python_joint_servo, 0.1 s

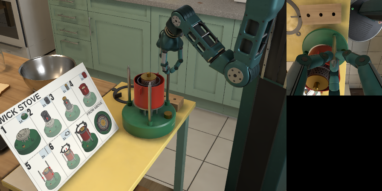R joints 78 0 126 -13 -87 -164, 124 -331 225, 0 -1 -100, 15 99 -1, 6, tips 0 -12 152, 10 6 152, -10 6 152. Torso joints 837. Base. Camera 903 501 817, -52 -67 -53, -78 62 -1
arm.servo_j([1.367, -0.006, 2.206, -0.222, -1.527, -2.854])
arm.gripper.move(0.006)
arm.move_thumb(0.000, -0.012, 0.152)
arm.move_index(0.010, 0.006, 0.152)
arm.move_middle(-0.010, 0.006, 0.152)
torso.move(0.837)
base.move(0.000, 0.000, 0.000)

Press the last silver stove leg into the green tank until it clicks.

arm.servo_j([1.368, -0.002, 2.211, -0.222, -1.538, -2.857])
arm.gripper.move(0.007)
arm.move_index(0.011, 0.006, 0.152)
arm.move_middle(-0.011, 0.006, 0.153)
